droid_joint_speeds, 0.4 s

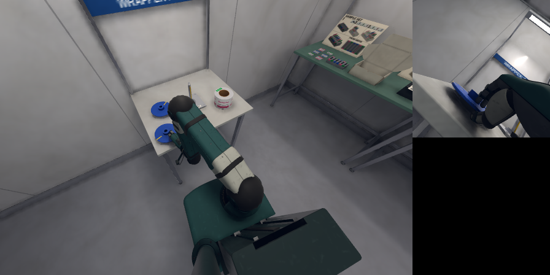R joints -19 66 125 -96 0, 554 190 25, 71 25 -66, 62 22 76, 19, tips 15 30 124, 21 64 126, 4 64 125. Torso joints 703. Base. Camera 6 149 782, 52 -19 -83, -34 -94 0

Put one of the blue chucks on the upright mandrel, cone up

[0.00, 0.00, 0.00, 0.00, 0.00, 0.87, 0.000, 0.000, 0.000, 0.000, -0.018, -0.001, 0.000, -0.018, 0.000, 0.000, 0.000, 0.000, 0.000]
